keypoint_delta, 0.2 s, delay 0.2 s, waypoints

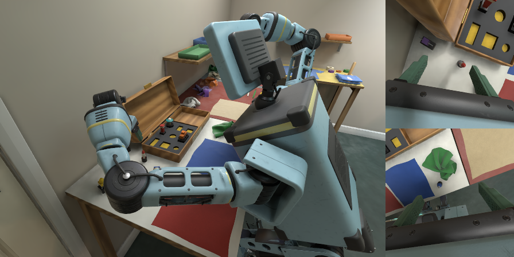R 244 263 920, 0 100 0, 54 0 84, 110. L -249 463 640, 9 92 38, 97 0 -24, 85. Base. Camera 1374, 1 55 84, 100 -3 0

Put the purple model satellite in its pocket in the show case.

R500500500 L472512504509500483511496518 B499500500
